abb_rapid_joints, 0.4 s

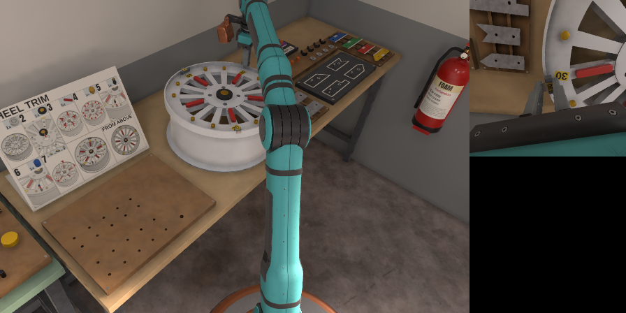R joints 36 26 58 0 96 -61, 745 -491 189, -1 0 -100, -42 91 0, 18. Base. Camera -105 459 919, 48 -53 -70, -69 -72 8
MoveAbsJ [35.6,25.8,58.2,-0.2,96.2,-60.5], vmax, fine, tool0;
g_MoveTo 17.8;
Set_base [0.0,0.0,0.0];

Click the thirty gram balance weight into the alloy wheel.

MoveAbsJ [35.6,25.6,58.4,-0.2,96.1,-60.4], vmax, fine, tool0;
g_MoveTo 0.4;
Set_base [-0.1,0.1,0.0];
